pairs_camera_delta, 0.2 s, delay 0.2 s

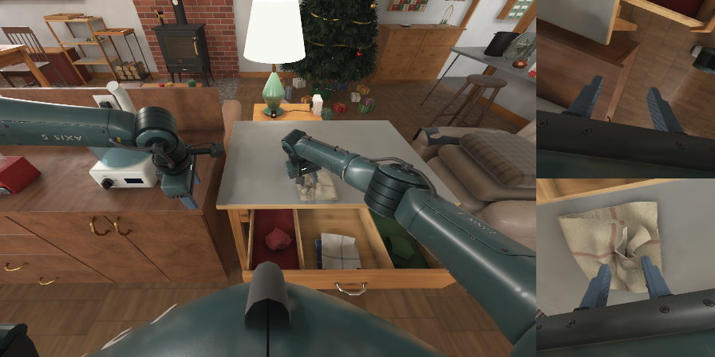R 151 9 734, 35 55 76, -93 31 21, 42. L -188 35 500, -2 54 84, 10 84 -54, 62. Base. Head 0 45. Camera 1320, 0 -71 -71

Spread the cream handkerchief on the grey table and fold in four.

R: position x=-10 y=+0 z=-1 rotation rx=-1.5 ry=-9.9 rz=+7.9 grip=+38 | base forward=+0 left=+0 turn_left=+0.0
